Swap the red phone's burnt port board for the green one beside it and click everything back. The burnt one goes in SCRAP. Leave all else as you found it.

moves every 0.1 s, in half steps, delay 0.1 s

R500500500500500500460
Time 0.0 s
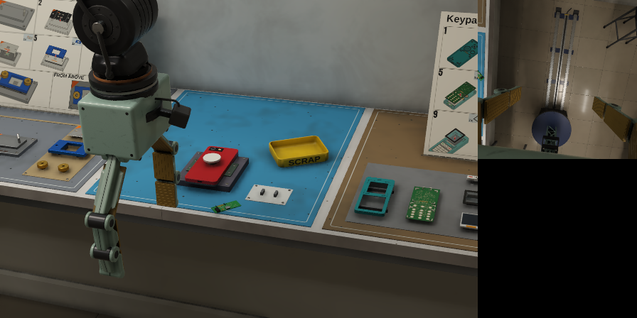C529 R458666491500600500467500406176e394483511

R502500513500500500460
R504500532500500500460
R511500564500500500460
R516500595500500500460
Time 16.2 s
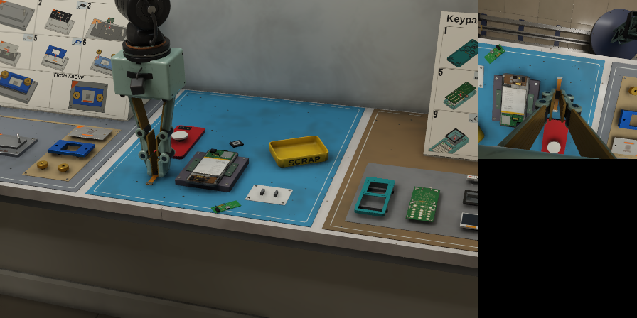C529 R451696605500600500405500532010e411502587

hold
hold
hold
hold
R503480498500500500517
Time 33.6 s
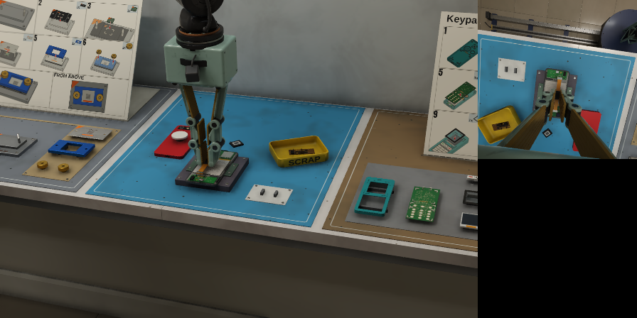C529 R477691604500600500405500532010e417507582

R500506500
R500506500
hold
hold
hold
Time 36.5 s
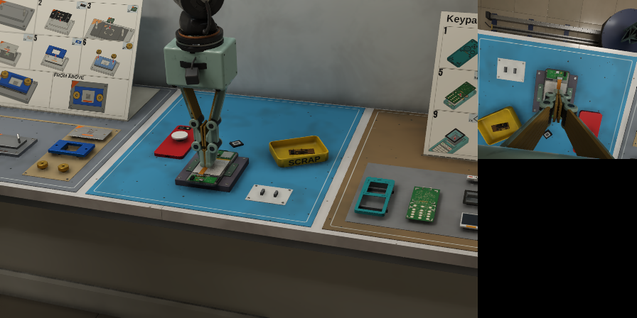C529 R477692604500600500405500532000e418507582

R500514500
R500508500
R500504500
hold
R500504500
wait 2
R501488504500494500526
R505476514500484500500
R518476541500466500500
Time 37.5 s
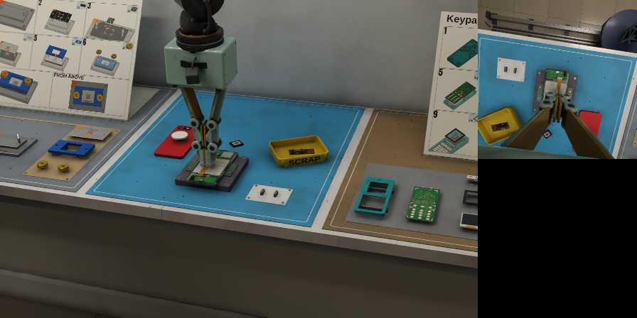C529 R477691604500600500405500531000e417507582

R533488568498452501500
R542498591498444501500
R546500598500440500500
R544506592502442499500
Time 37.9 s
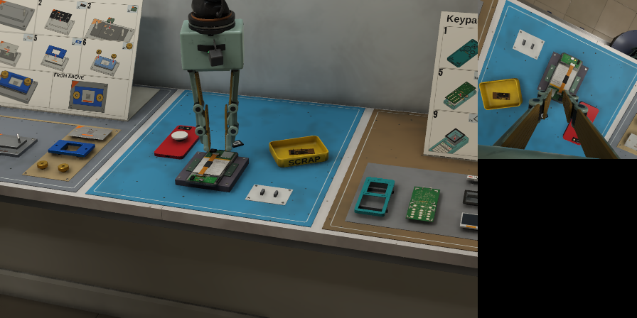C529 R483687617499600499400499498032e417510589

R538512581503446498500
R525524551503460498500
R512530523503476498500
R504522505503488498500
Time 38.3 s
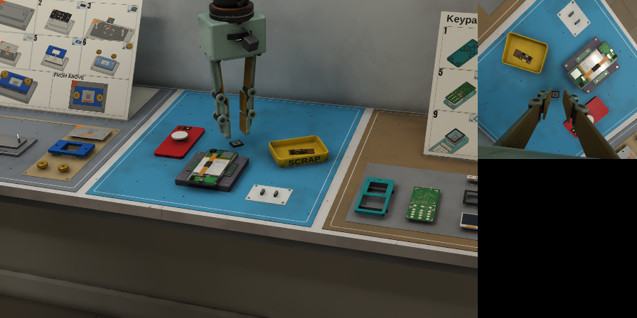C529 R491690634499600498408498460032e420519599

hold
hold
R502500499
R500504500
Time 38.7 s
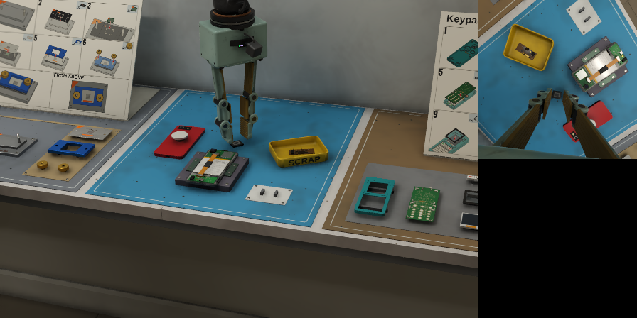C529 R492693634500600499411499455032e421520599

R500512500
R500522500502502499500
R503522500
R500516500
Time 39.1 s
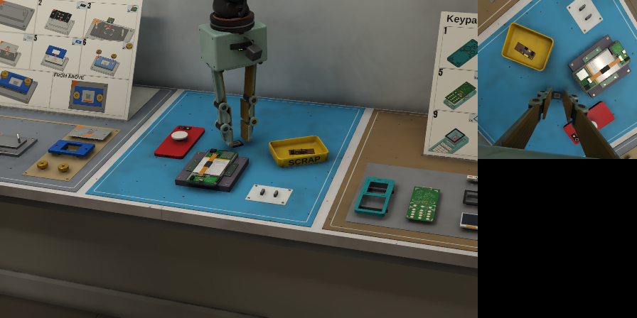C529 R492695634500600500410500456032e422522599

R500508500
R499506498
R499506498500500500468
hold
hold
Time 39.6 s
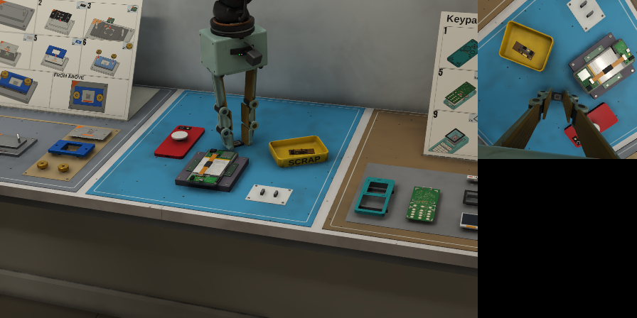C529 R492697634500600500410500456031e423523600

R500506500
hold
hold
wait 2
R500488500500498500500
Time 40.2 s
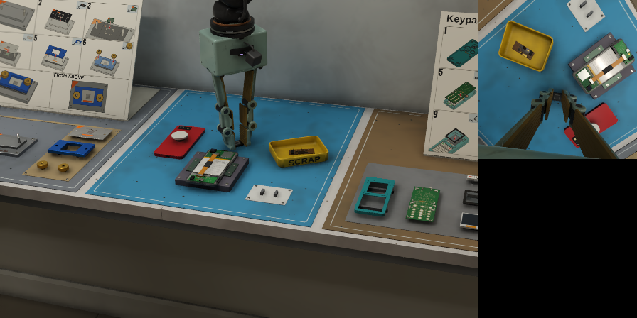C529 R492697634500600500410500456023e423523600

R498470494500492500500
R493454473500482500500
R488456447500470500500
R482472419500462503500
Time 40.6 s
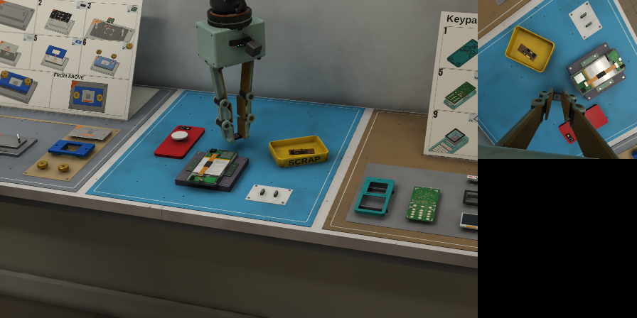C529 R491690631501600500415501447023e420518597

R478490400500458503500
R473500390498454501500
R473500390497452502500
R476500393497454502500
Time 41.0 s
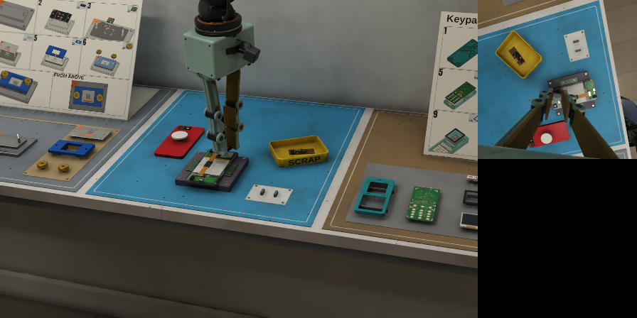C529 R485688609501600502437502422023e419509584

R478502400497458502500
R481506427496464501500
R489514458496470501500
R495512484494482502500
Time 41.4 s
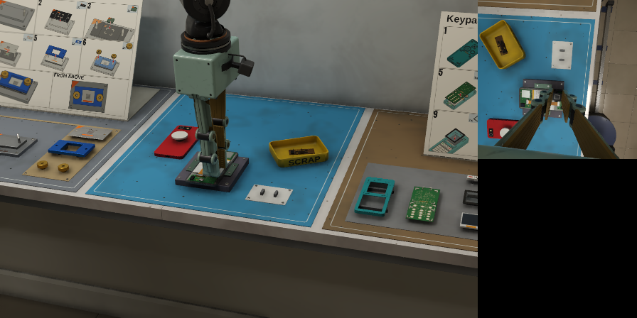C529 R480689590501600502463502407023e418505572

hold
R501500502
hold
hold
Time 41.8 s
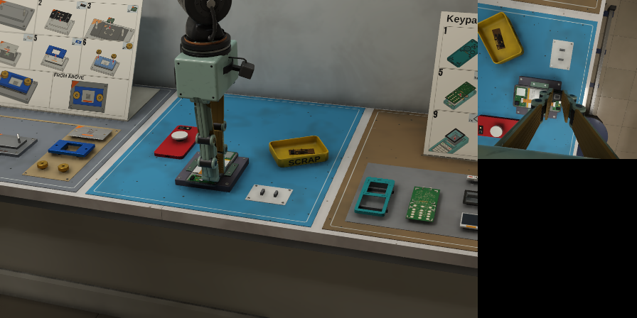C529 R480690589500600499468499405023e419506572

hold
R500504500
R500506500
R500508500
R500508500
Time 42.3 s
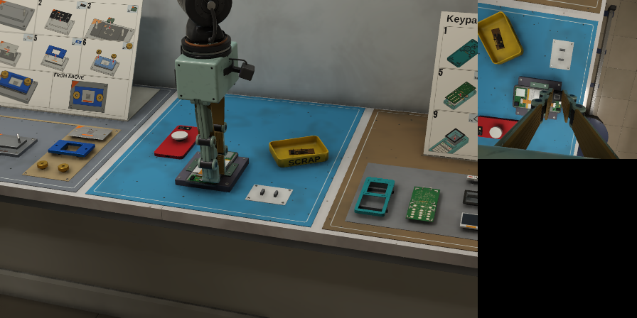C529 R480691589500600500468500405023e420506572

R500506500
R500504500
R500504500
hold
hold
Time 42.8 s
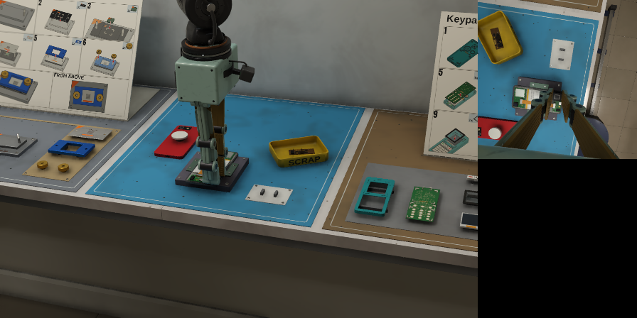C529 R480691589500600500468500405023e420507572

R500504500500500500510
R500504500500500500506
hold
hold
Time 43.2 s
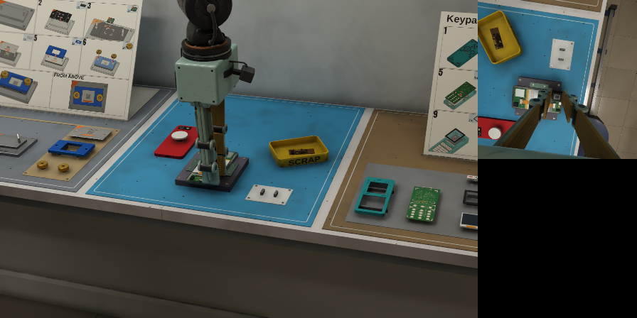C529 R480691589500600500468500405029e420507572

R500500500
R500492500
R500488500
hold
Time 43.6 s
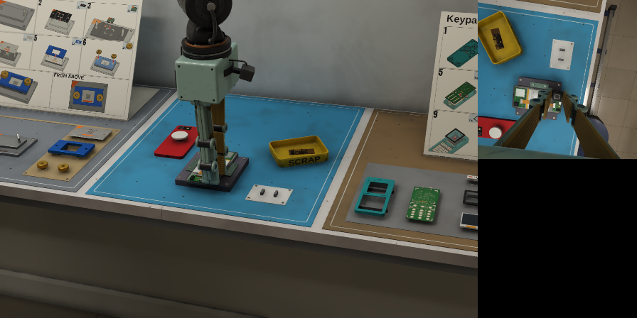C529 R480690589500600500468500405030e420506572

hold
R500500500500500500470
hold
hold
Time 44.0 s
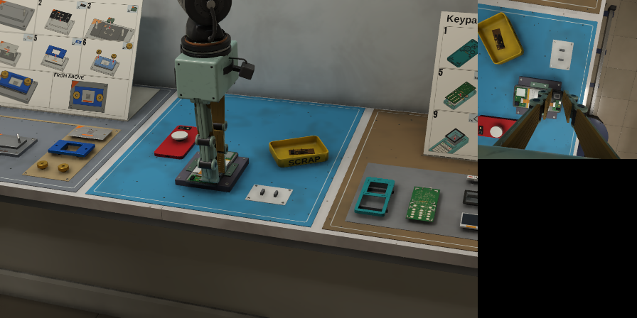C529 R480690589500600500468500405029e419506572

hold
hold
hold
R500502500
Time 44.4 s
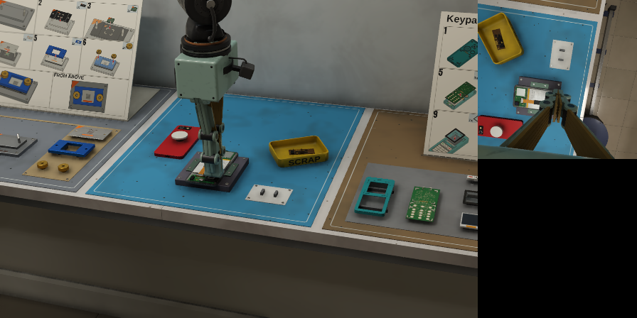C529 R480690589500600500468500405000e419506572

R500506500
R500510500
R500514500
R500514500
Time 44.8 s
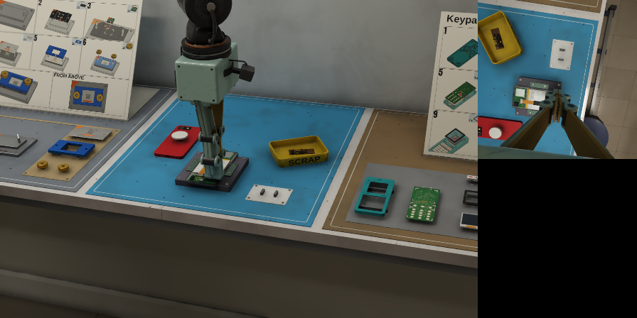C529 R480691589500600500468500405000e420506572

R500516500
R500520500
hold
hold
R500514500
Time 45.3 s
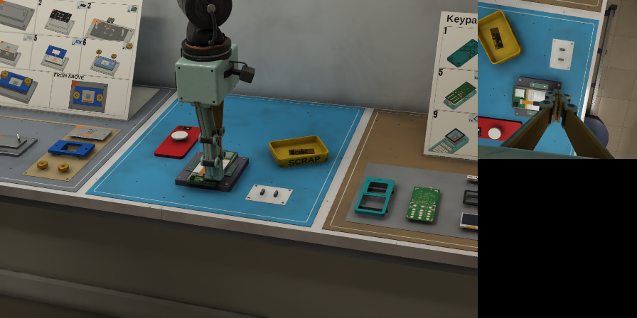C529 R480692589500600500468500405000e421507572

R500508500
R500506500
R500504500
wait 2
R498488504500500500540
R494476515500500500540
R481476544500500500540
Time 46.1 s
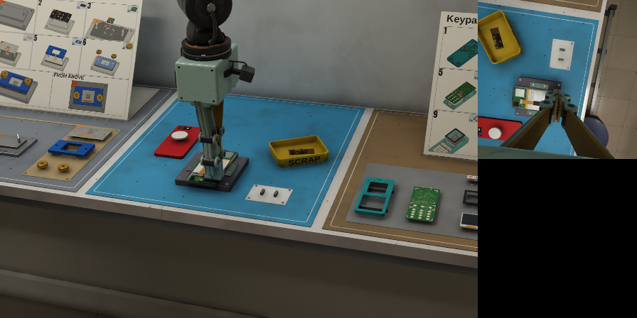C529 R480691589500600500468500405000e420506572

R470488574500500500540
R462496596500500500537
R458498604
R456500608
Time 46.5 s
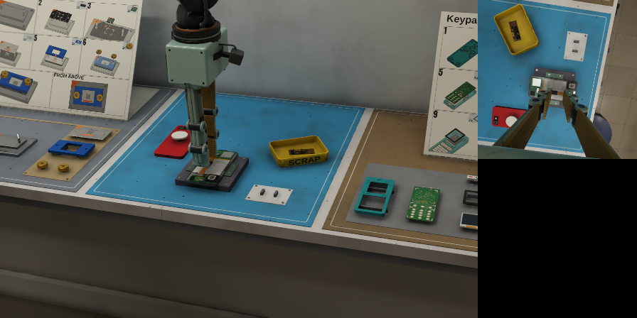C529 R475687603500600500468500405039e414504581

R456500608
R456500605
R459500603
R466504582
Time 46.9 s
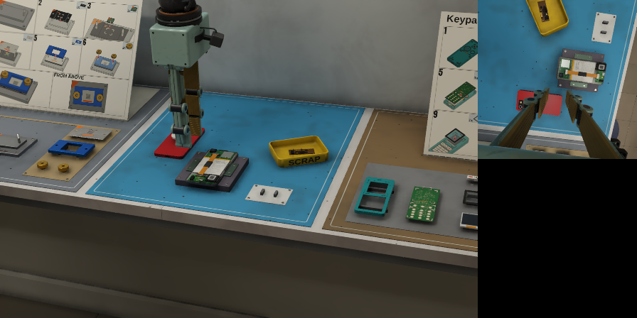C529 R465687627501600499468499405047e408504597

R478506554
R489506526
hold
hold
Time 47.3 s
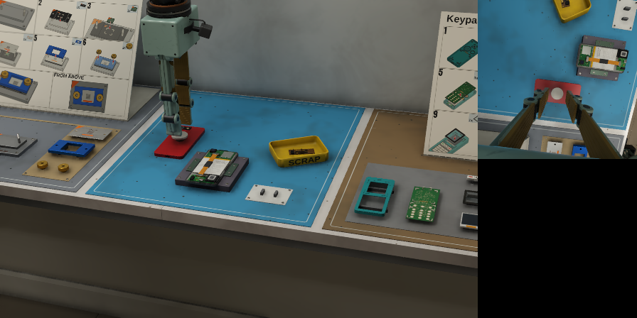C529 R460688640500600499468499405047e404506605

hold
R500514500
R500526500
R500528500
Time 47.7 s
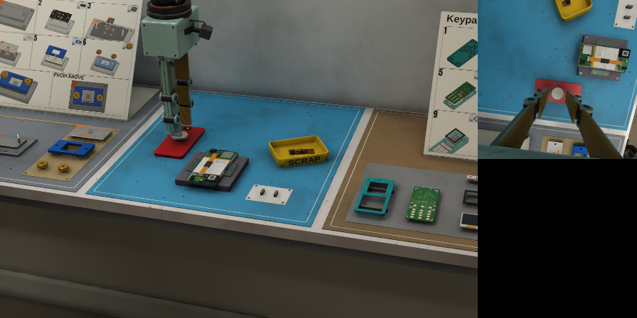C529 R460689640500600500468500405047e405506605

R500520500
R500514500
R500514500
R499508498
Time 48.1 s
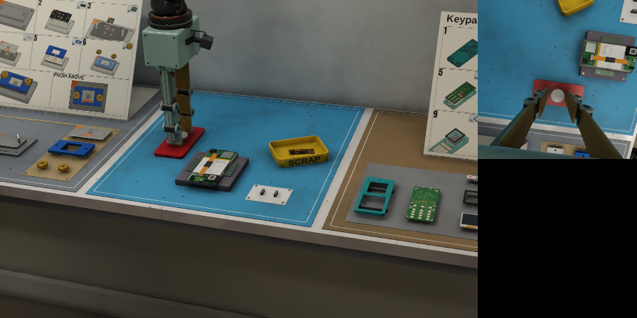C529 R460694640500600500468500405047e408509606

hold
R500506500
R500504500500500500490
R500504500500500500490
R500504500500500500490
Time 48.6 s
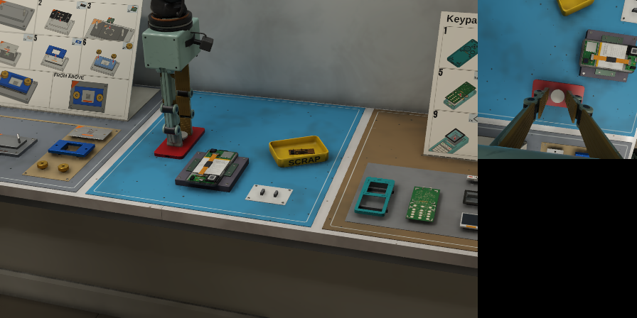C529 R460695640500600500468500405047e408510606

R500506500500500500490
R500504500500500500463
hold
hold
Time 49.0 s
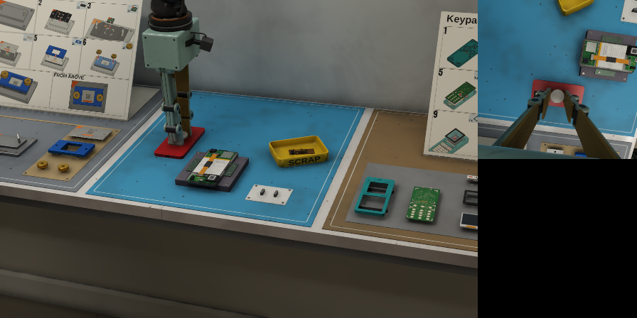C529 R460695640500600500468500405034e408510606

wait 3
R500490500
R500472497
R504456489
R512454476
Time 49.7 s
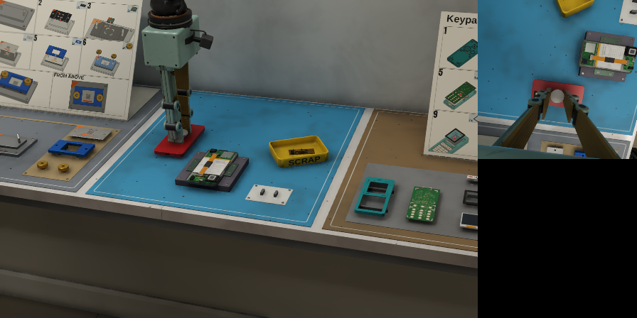C529 R460692640500600500468500405033e407508605

R529470449
R544488422
R549498409
R550500406
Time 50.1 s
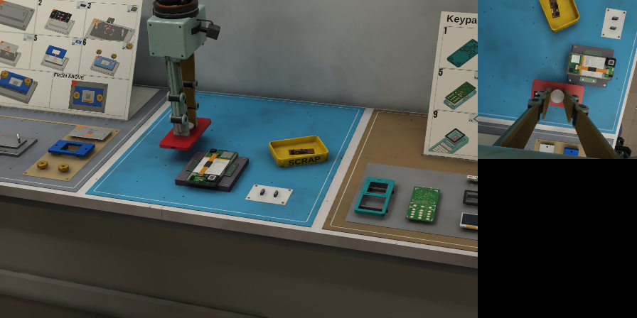C529 R466685629500600500468500405033e407504596

R551500405
R549502411
R535508437
R521512464
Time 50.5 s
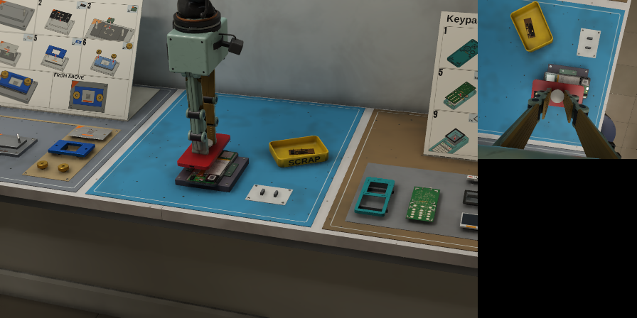C529 R476686608499600502468501405033e414504583

R509510486
hold
hold
hold
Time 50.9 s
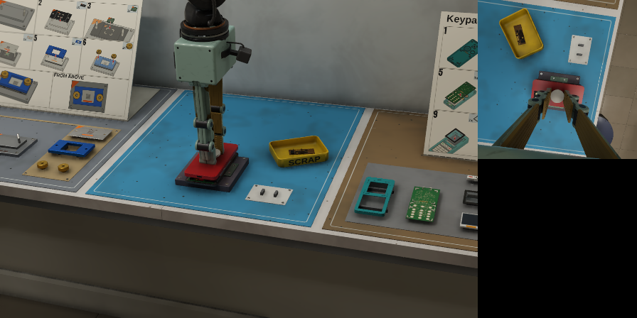C529 R479687603500600500467500405033e416505580

hold
R500504500
R500508500
R500512500
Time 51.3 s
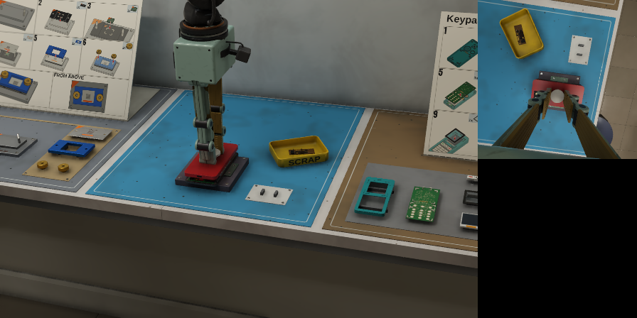C529 R479688604500600500468500405033e416506581

R500512500
R500514500
R500516500
R500518500
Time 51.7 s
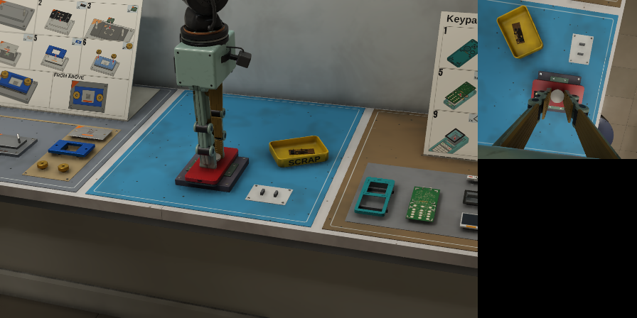C529 R479690604500600500468500405033e418507581

R500524500
hold
hold
R500516500
R500510500
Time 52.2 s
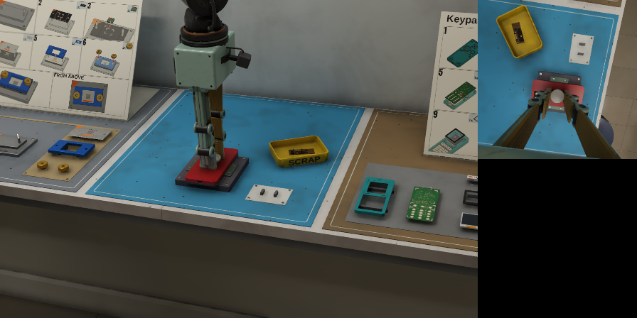C529 R479690604500600500468500405033e418507581

R500504500
R500498500
hold
hold
R500498500500500500510
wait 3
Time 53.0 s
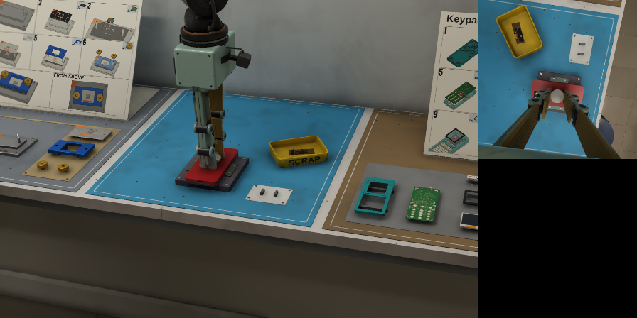C529 R479690604500600500468500405035e418507581

hold
hold
R500492500
R500476500
R500458500500500500540
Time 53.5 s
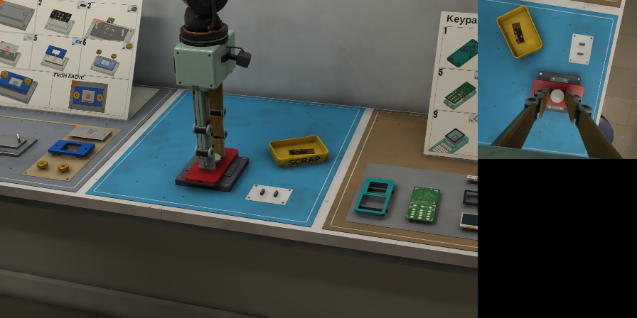C529 R479689604500600500468500405044e417507581

R500446500500500500540
R497430500500500500540
R490410497500500500540
R480408493500500500540
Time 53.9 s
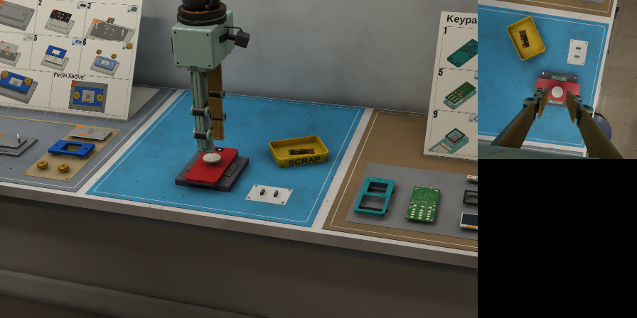C529 R479678603501600500468500405054e411499579

R465432486500500503532
R455464483
R452488483
R463498487
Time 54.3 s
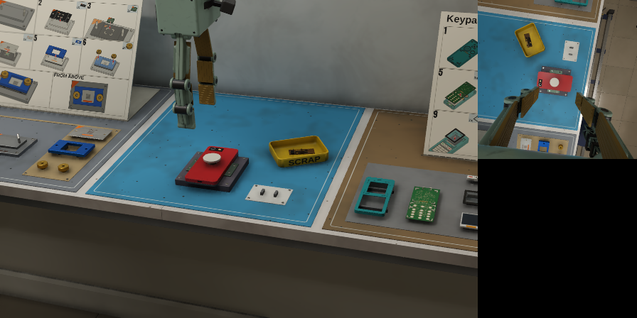C529 R472663601501600501468501405100e399488574

R484502495
hold
hold
hold
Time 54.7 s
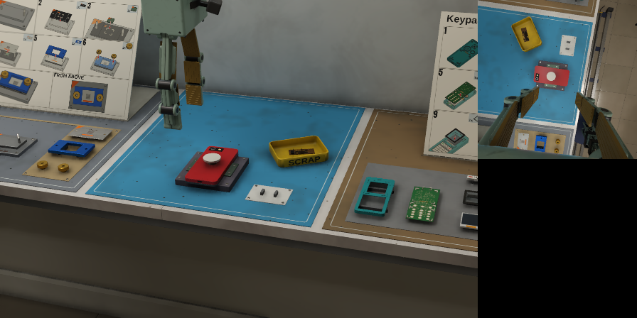C529 R467662599500600500468501405100e397486574

hold
hold
hold
hold
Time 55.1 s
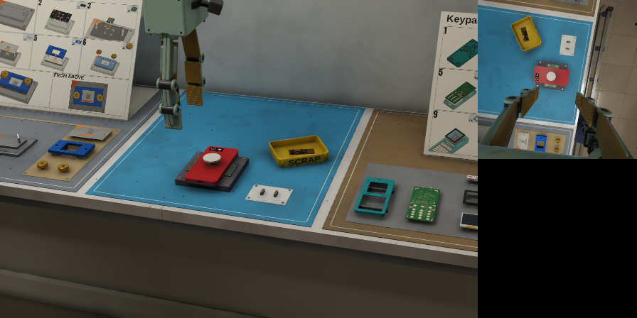C529 R467662600500600500468500405100e397487574

hold
hold
hold
hold
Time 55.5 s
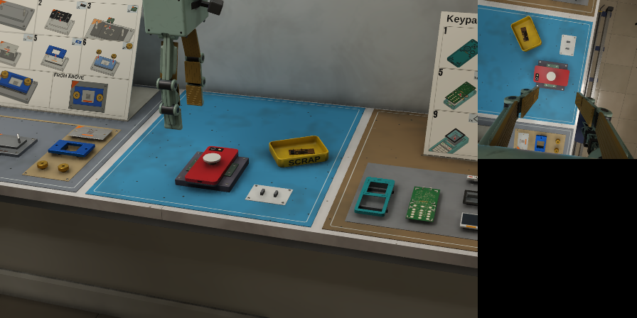C529 R467662600500600500468500405100e397487574

hold
hold
hold
hold
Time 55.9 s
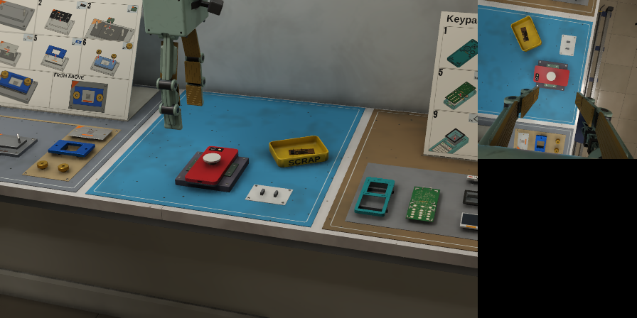C529 R467662600500600500468500405100e397487574

done
